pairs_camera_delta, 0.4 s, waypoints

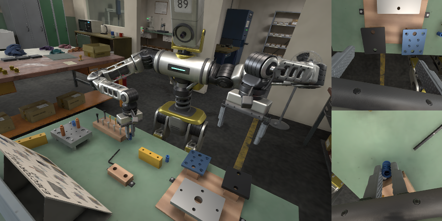R -176 120 857, -8 88 47, -78 24 -58, 16. L 230 65 551, -8 88 47, -72 -38 58, 110. Base. Camera 590, 9 -88 -47

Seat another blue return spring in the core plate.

R: position x=-143 y=-58 z=-17 rotation rx=+0.1 ry=-0.8 rz=-0.6 grip=-16 | L: position x=+0 y=+0 z=+0 | base forward=+0 left=+0 turn_left=+0.0
